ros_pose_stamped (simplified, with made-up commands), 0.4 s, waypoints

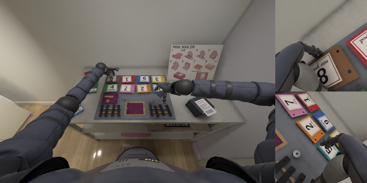R 479 -151 118, 1 1 -100, 94 35 1, 96, tips 15 -8 124, 23 102 125, 6 103 125, -10 40 67, -21 39 59. L 738 230 30, 1 0 -100, -100 -1 -1, 96, tips 15 8 124, 23 -102 125, 6 -103 125, -10 -40 66, -21 -39 59. Base. Head 0 52. Camera 125 0 616, 61 0 -79, 0 -100 0
right_pose: {position: {x: 0.4794, y: -0.1511, z: 0.1182}, orientation: {x: 0.572, y: 0.820, z: 0.005, w: 0.002}}
right_gripper: {position: 0.0959}
right_thumb: {thumb_x: 0.0152, thumb_y: -0.0085, thumb_z: 0.1242}
right_index: {index_x: 0.0232, index_y: 0.1021, index_z: 0.1254}
right_middle: {middle_x: 0.0059, middle_y: 0.1027, middle_z: 0.1253}
right_ring: {ring_x: -0.0098, ring_y: 0.0402, ring_z: 0.0665}
right_little: {little_x: -0.0215, little_y: 0.0393, little_z: 0.0593}
left_pose: {position: {x: 0.7384, y: 0.2301, z: 0.0304}, orientation: {x: -0.710, y: 0.704, z: -0.004, w: 0.002}}
left_gripper: {position: 0.0957}
left_thumb: {thumb_x: 0.0152, thumb_y: 0.0084, thumb_z: 0.1242}
left_index: {index_x: 0.0232, index_y: -0.1021, index_z: 0.1254}
left_middle: {middle_x: 0.0058, middle_y: -0.1026, middle_z: 0.1253}
left_ring: {ring_x: -0.0097, ring_y: -0.0402, ring_z: 0.0657}
left_little: {little_x: -0.0214, little_y: -0.0394, little_z: 0.0591}
base: {forward: 0.0000, left: 0.0000, turn_left: 0.000}
head: {pan: -0.001, tilt: 0.909}

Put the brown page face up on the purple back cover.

right_pose: {position: {x: 0.4791, y: -0.1511, z: 0.1182}, orientation: {x: 0.575, y: 0.818, z: 0.006, w: -0.001}}
right_gripper: {position: 0.0960}
right_thumb: {thumb_x: 0.0151, thumb_y: -0.0078, thumb_z: 0.1240}
right_index: {index_x: 0.0232, index_y: 0.1016, index_z: 0.1253}
right_middle: {middle_x: 0.0059, middle_y: 0.1043, middle_z: 0.1253}
right_ring: {ring_x: -0.0098, ring_y: 0.0410, ring_z: 0.0661}
right_little: {little_x: -0.0213, little_y: 0.0394, little_z: 0.0592}
left_pose: {position: {x: 0.7390, y: 0.2301, z: 0.0256}, orientation: {x: -0.707, y: 0.707, z: 0.000, w: 0.000}}
left_gripper: {position: 0.0934}
left_thumb: {thumb_x: 0.0152, thumb_y: 0.0059, thumb_z: 0.1243}
left_index: {index_x: 0.0237, index_y: -0.0996, index_z: 0.1254}
left_middle: {middle_x: 0.0058, middle_y: -0.0996, middle_z: 0.1253}
left_ring: {ring_x: -0.0097, ring_y: -0.0402, ring_z: 0.0656}
left_little: {little_x: -0.0210, little_y: -0.0385, little_z: 0.0597}
head: {pan: -0.001, tilt: 0.907}
